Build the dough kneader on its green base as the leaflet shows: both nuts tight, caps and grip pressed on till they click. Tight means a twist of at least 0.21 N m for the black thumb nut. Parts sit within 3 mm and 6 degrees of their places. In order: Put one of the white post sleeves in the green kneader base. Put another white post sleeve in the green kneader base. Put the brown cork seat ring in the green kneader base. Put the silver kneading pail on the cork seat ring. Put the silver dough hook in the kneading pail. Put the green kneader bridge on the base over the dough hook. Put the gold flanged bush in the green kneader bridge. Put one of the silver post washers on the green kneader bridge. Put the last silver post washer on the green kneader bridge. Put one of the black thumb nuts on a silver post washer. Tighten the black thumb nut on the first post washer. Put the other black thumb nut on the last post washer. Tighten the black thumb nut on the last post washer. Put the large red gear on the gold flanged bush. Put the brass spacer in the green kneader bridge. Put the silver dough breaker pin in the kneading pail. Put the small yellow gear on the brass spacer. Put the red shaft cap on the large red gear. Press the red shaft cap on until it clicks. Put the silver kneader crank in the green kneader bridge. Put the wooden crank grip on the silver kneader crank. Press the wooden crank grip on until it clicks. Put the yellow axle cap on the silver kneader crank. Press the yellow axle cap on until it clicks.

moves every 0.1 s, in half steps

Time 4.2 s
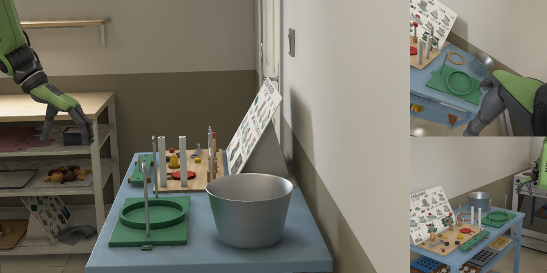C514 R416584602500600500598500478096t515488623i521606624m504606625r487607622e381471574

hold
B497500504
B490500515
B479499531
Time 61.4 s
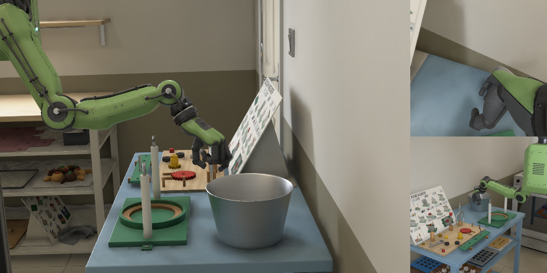C514 R502613626500600500588500453028t518519617i516579620m505545590r490539575e407575634

Rt500469506i504527504m499554535r496559548
Rt498481500i504513499m500548516r499557526
Ri503504499m500525502r501534506
Rm500511500r501517498
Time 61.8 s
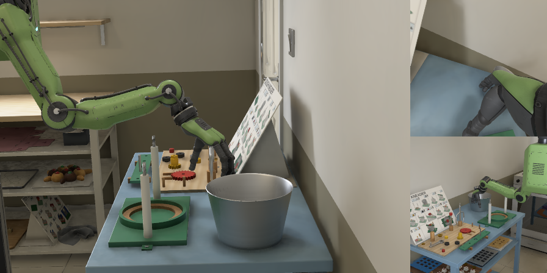C514 R502613626500600500588500453096t516488623i521605624m504602626r488598623e407575634

Rt499501500i500499500m500500499r500506498
R501484498500502500500t499509501i500489501m500489500r500493498
R503460495500506500500t500516501i500487501m500488500
R511444476500512500500t500515500i500487500m500487500r500488500
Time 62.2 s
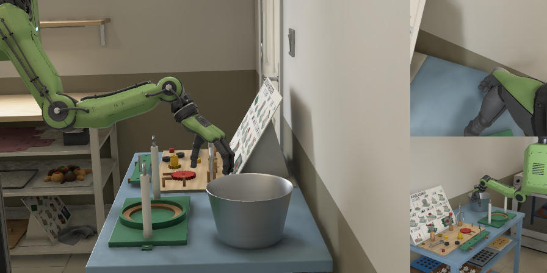C514 R502609625500600500587500451084t515497624i521596625m504596625r488596621e408574633

R521444449500520500500t500512500i500488500m500488500r500487500
R527462425500524500500t500513500i500488500m500488500r500487500
R527484410500526500500t500514500i500488500m500488500r500488500
R520496409500524500500t500502500i500499500m500499500r500495500
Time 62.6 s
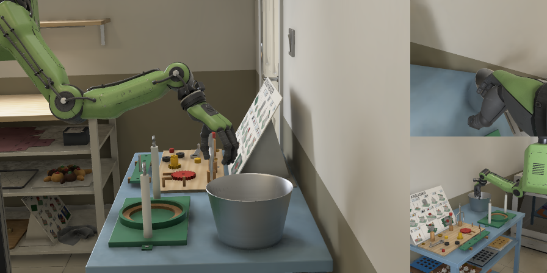C514 R507601612500600500578500438053t515514624i521581625m504581625r488581621e415567628

R517498414500522500500t500505500i500498500m500499500r500495500
R510506435500514500500t500501500i500496500m500496500
R502518463t500504500i500495500m500495500r500496500
R498518485t500503500i500495500m500495500
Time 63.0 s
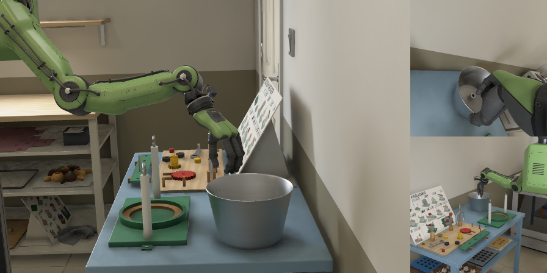C514 R510603598500600500571500429045t515517624i521577625m504577625r488577621e419562624

R497508493500500500500t500502500i500499500m499500500
Rt500506499i500496499m500499499
Rt500501500i500498500m500499500
R499500502t500505500i500496500m500497500
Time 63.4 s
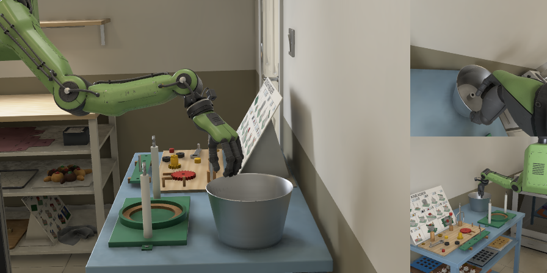C514 R510604597500600500571500429038t515521624i521573625m504575625r488575621e419562624

Rt500498501i500501501m500499501
Rt500498500
Ri500502500
hold
R497512501
R492530502500498500500
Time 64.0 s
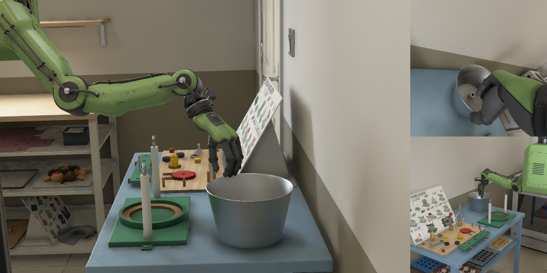C514 R510605598500600500571500429040t515519624i521574625m504575626r488575621e419562624

R490548501500496500500
R494554498500494500500
R497552498
R498544499500496500500
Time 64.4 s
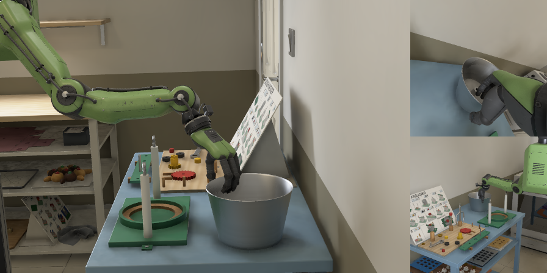C514 R508615597499600500573500432040t515519624i521574625m504575626r488575621e417564625

R497538501500496500500
R496534500498496499500
R498524499
hold
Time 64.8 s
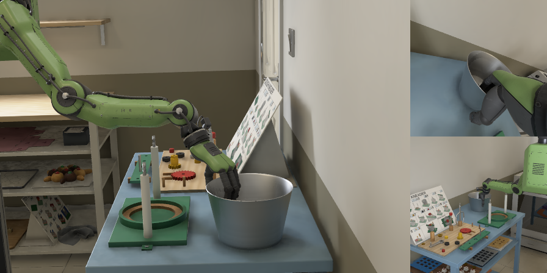C514 R508623597500600500575500434040t515519624i521574625m504575626r488575621e417565626

R502500501500500500500
R500500500
hold
Rt500501500i500499500m500499500
Rt500505500i500495500m500494500r499495500
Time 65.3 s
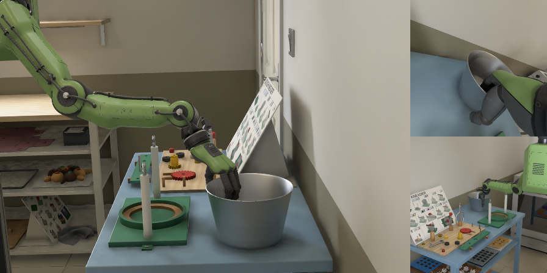C514 R508623597500600500575500434039t515520624i521573625m504574626r488575621e417565626

hold
Rt500504500i500495500m500494500r500495500
Rt500504500i500495500m500494500r500495500
Ri500495500m500494500r500495500
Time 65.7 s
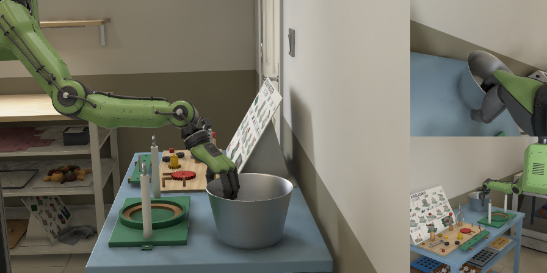C514 R508623597500600500575500434026t515525624i521567625m504566626r487568621e417565626

Rt500503500i500495500m500494500r500495500
Rt500504500i500495500m500494500r500495500
Rt500504500i500495500m500494500r500495500
Rt500504500i500495500m500494500r500495500
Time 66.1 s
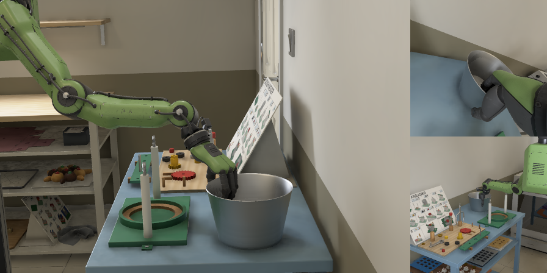C514 R508623597500600500575500434016t515529624i521561626m504560626r487562621e417565626

Rt500504500i500494500m500499499r500495500
Rt500504500i500494500r500495500
Rt500504500i500500499r500495500
Rt500504500i500501499r500501500
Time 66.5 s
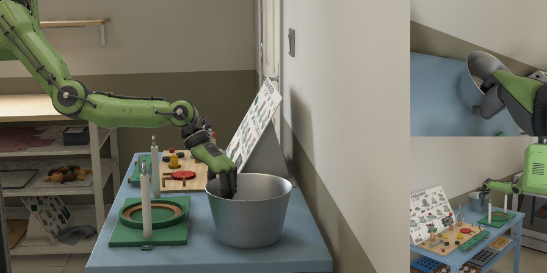C514 R508623597500600500575500434010t515534624i521558626m504559625r487557622e417565626

Rt500504500r500502500
Rt500504500
Rt499504500
Rt499504500
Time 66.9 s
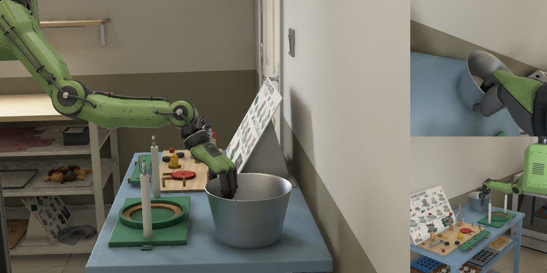C514 R508623597500600500575500434006t515538624i521559625m504559625r487560622e417565626

Rt500504500
Rt500503500r500499500
Rt502514495i500492498m500496499r501497499
Rt505532483i499480492m500489496r501494498
Rt508546466i498471484m501484492r501492497
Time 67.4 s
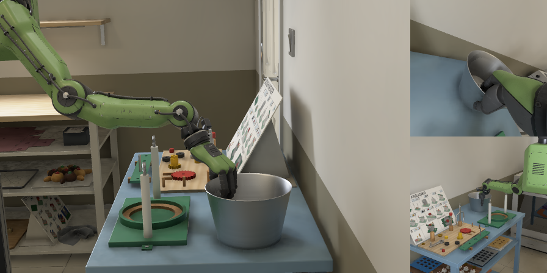C514 R508623597500600500575500434000t515543624i521557625m504557625r488558622e417565626

Rt508545465i498472484r501492497
Rt508546465i498471484m501486493
hold
hold
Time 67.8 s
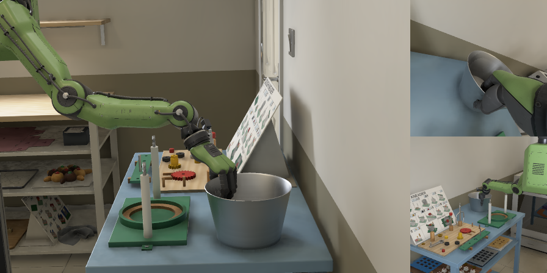C514 R508623597500600500575500434000t516544623i521556625m505556624r488557621e417565626

R500494500
R500476500500504500500
R502456501500506500500
R502442504500508500500
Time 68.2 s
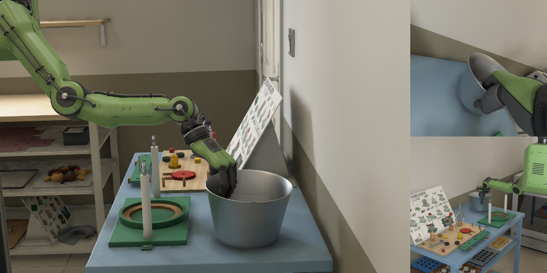C514 R508619597500600500574500433000t516545623i521556625m505556624r488557621e416565625

R502436504500508500500
R502430504500508500500t506544467i498470483m500486492r500493497
R501426503500508500500
R491412506500510500500t506542469i498468482m500485492
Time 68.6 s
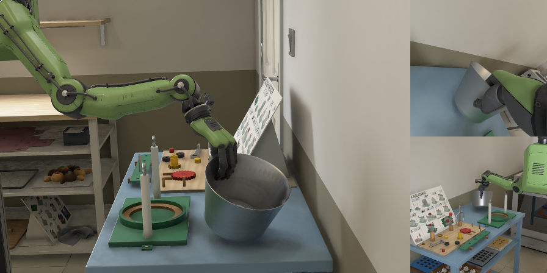C514 R509606598500600500570501429000t517546622i521557625m506556625r488556621e417563624

R478396512498512499500
R447406523498514499500
R421430535498516499500
R403462540498514499500
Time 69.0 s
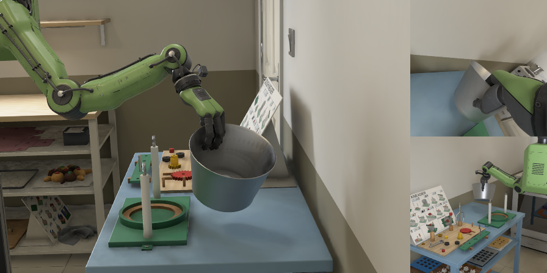C514 R500589603500600501562501422000t518546623i522557625m510556625r488556621e414564621

R398480541498512499500
R395494542499510502500t503543468i497469482m495484491
R394496544499508502500
R393496545
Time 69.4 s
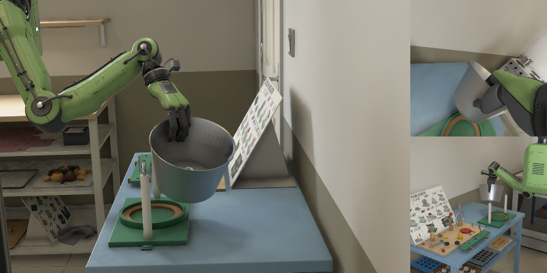C514 R479587612500600501556501417000t518546623i522557625m510555625r488556621e400571618

R395498542
R412516534498496499500
R431536522500492500500
R459540509500492500500t505543469i497471483m496483490r502488495
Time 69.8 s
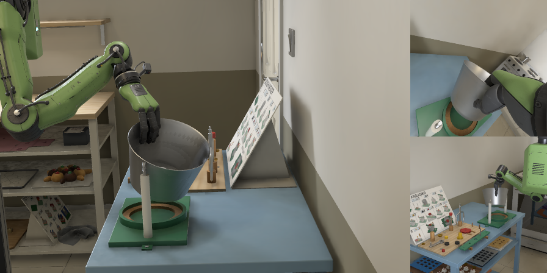C514 R462590620500600500559500419000t516545623i522555625m510556625r487561622e385575615

R481532500500494500500
R495518497
Rm504486492r501488495
hold
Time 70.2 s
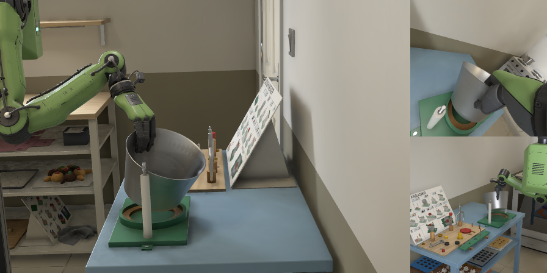C514 R460595621500600500562500421000t515545623i521555625m501556625r488560622e380576615

hold
Rm501485491r501489496
R499498494
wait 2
R506510499500496500500
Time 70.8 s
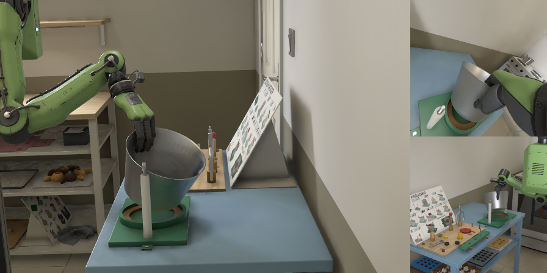C514 R460595621500600500561500421000t516545623i521555625m505556625r488560622e380576615

R512522500500490500500
R508530498500490500500
R499530497501494498500
R486532503501492498500
